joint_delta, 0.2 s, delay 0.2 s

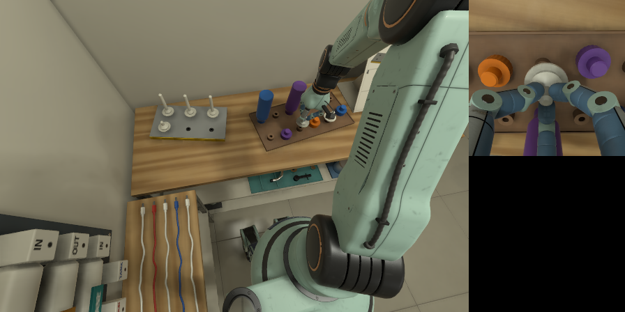R joints 24 29 108 6 36 -94, 416 -194 896, 0 1 -100, 43 90 1, 6, tips 0 -12 146, 9 6 146, -10 6 145. Torso joints 278. Base. Head -14 64. Camera 33 194 1507, 42 -11 -90, -25 -97 0

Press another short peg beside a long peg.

R426422596485481604505t500520488i476485481m524487482 B500500500
